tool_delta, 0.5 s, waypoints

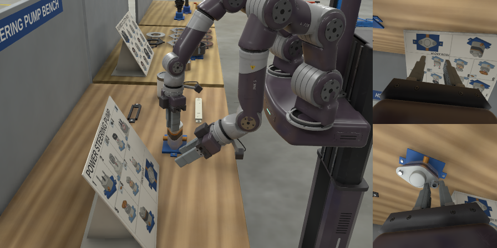R -33 625 1180, -1 100 0, 49 0 -87, 24. L 4 580 914, -75 65 15, -20 0 -98, 45. Base. Camera 729, 1 46 89, 100 -2 0

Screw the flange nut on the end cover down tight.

R501503500499500455498 L500500500 B500501500
